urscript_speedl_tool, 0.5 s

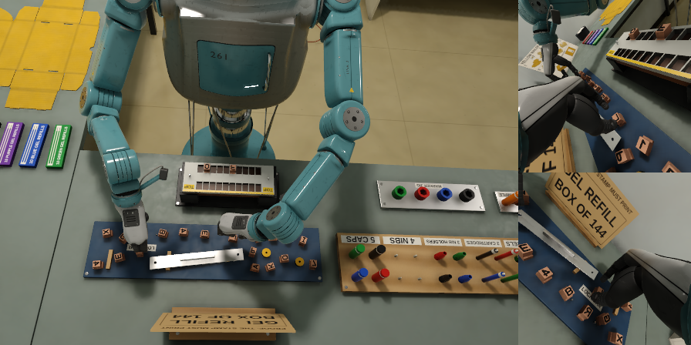R -196 951 288, 0 100 0, 14 0 -99, 14, tips 15 26 124, 15 68 126, 6 44 74. L 28 961 312, 0 100 0, 98 0 -21, 14, tips 15 -27 124, 15 -68 125, 6 -43 74. Base. Camera 1017, 9 89 46, 100 -10 0

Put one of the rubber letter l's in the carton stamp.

speedl(in_tool([-0.039, 0.027, 0.019, 0.01, -0.01, -0.01]), a=5) # right
rq_move(216) # right
set_thumb([0.000, 0.000, 0.000]) # right
set_index([0.000, 0.000, 0.000]) # right
set_middle([0.000, 0.000, 0.000]) # right
speedl(in_tool([0.000, 0.000, 0.000, 0.00, 0.00, 0.00]), a=5) # left
rq_move(218) # left
set_thumb([0.000, 0.000, 0.000]) # left
set_index([0.000, 0.000, 0.000]) # left
set_middle([0.000, 0.000, 0.000]) # left
set_base([0.000, 0.000, 0.000])
